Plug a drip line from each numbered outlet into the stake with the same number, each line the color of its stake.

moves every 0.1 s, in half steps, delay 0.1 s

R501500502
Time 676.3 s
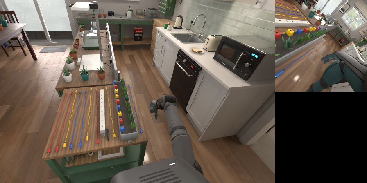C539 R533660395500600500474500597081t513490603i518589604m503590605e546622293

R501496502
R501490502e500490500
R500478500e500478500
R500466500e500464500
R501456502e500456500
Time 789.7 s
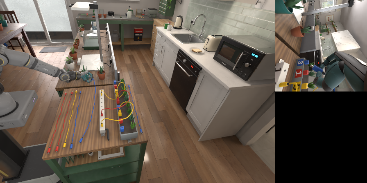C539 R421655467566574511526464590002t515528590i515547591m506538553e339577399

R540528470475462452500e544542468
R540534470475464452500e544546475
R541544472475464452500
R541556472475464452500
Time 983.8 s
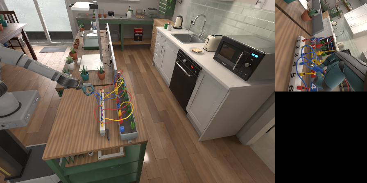C539 R431658428539591489550489586002t515527590i516546591m506537553e337574396

R604482400474490455500
R606488399476490454500
R607494398476492454500
R609500397476492454500e550576435
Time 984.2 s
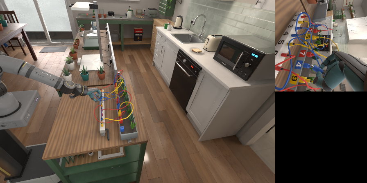C539 R450655411563575479542490590002t515527590i516546591m506537553e344581386

R608508400474492455500
R608518400474492455500
R607530401475492456500
R599546411481492465500
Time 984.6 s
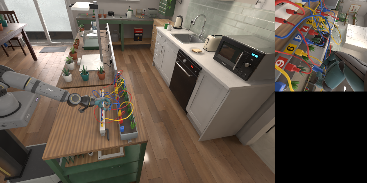C539 R470655392581552473535493593002t515527590i516546591m506537553e354595377

R584560424486494473500
R557564452
R531560474495498493500
R514538493t501515492i503486491
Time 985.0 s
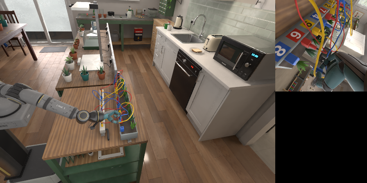C539 R485664378590534472531496595002t515527590i516546591m506537553e363619376

R504518499
hold
hold
hold
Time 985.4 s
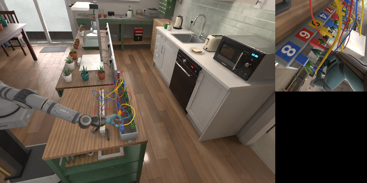C539 R487669377590533472531497595002t514527590i516546591m506537553e365626378

hold
hold
hold
R498498501
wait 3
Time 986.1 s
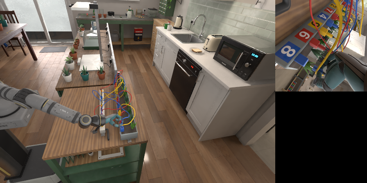C539 R487669377590533472531497595002t514527590i516546591m506537553e365626378

R500508500
R500516500501500502500
R500518500
R500516500
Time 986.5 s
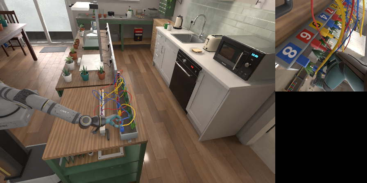C539 R487670377590534472531496595002t514527590i516546591m506537553e365627378

R500514500
R499512498
R499514498
R498516497
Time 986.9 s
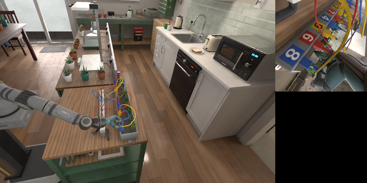C539 R487672377590534473530496595002t514527590i516546591m506537553e365629379

hold
R499512496
hold
hold
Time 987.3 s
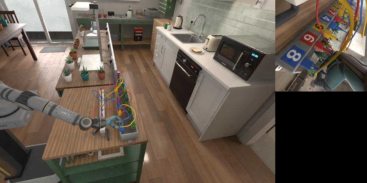C539 R487673377590534473530496595002t513528590i516547592m506537553e365630379

hold
R502510496t504521488i504480486
R504512495t504523485i505478483
R503516493t505523485
R501522494t505523485i505477482
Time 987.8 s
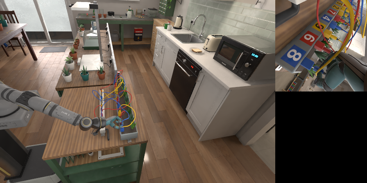C539 R487673377590534473530496595001t513528590i516547592m506537553e365631379

R498528494
R499532496
R499532496
R499522496
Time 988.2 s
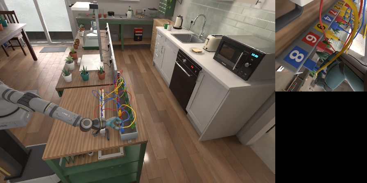C539 R487675377590533473530496595001t512529590i515547592m506537553e365634380

R501514497
R501506497
R502500499
R500498500
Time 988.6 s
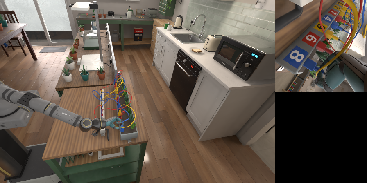C539 R487675377590534473530496595001t513529590i515547592m506537553e365634380

hold
Rt505524484i506477481
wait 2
Rt504522486i505479483
Rt502512493i502490492m500499504
Rt501499499i500504498m500501506
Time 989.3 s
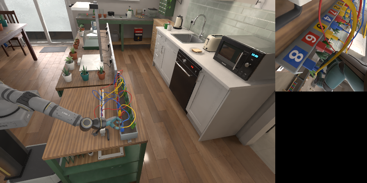C539 R487675377590534473530496595001t514529590i515547592m506537553e365632379

Rt501494501i499510500m500501507
R500502500t500492501i497510500m500500505
Rt501493501m500499504
Rt500497500i499502500
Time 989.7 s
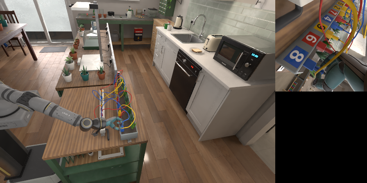C539 R487675377590534472531496595010t514524591i515555592m506538560e365632379

Rt500501500
Rt500501500i500499500
hold
R488494501
R467484508
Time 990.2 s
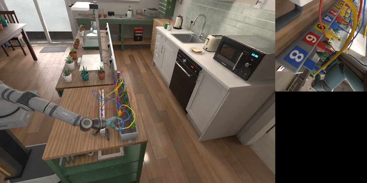C539 R487675377590534472531496595013t514522591i514557592m506537562e365632379

R445470516e464394440
R417446527e447372432
R398422535
R389402539
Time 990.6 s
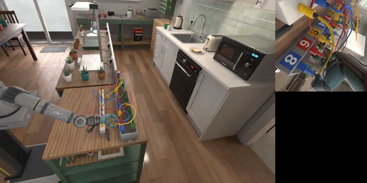C539 R477669379590534472531496595013t514522591i514557592m506537562e360617371

R391394535
R405390531
R420392525
R440410519
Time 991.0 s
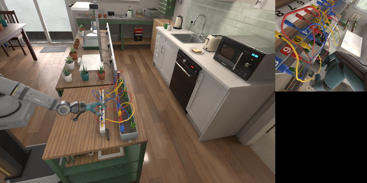C539 R458650386590534472531497595013t514522591i514557592m506537562e346592368

R457432512
R477460506
hold
hold
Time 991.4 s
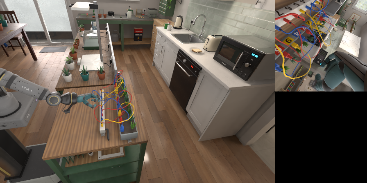C539 R451639388590534472531497595013t514522591i514557592m506537562e336580372

hold
hold
R500500500
hold
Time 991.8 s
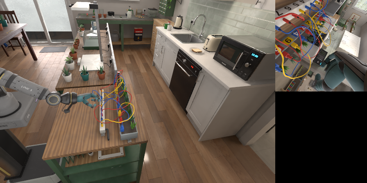C539 R451639388590534472531496595013t514522591i514557592m506537562e335580372

hold
hold
hold
hold
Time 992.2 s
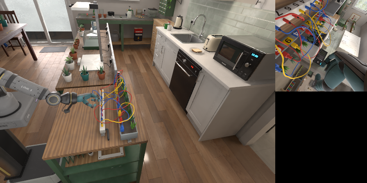C539 R451639388590534472531496595013t514522591i514557592m506537562e335580372

done
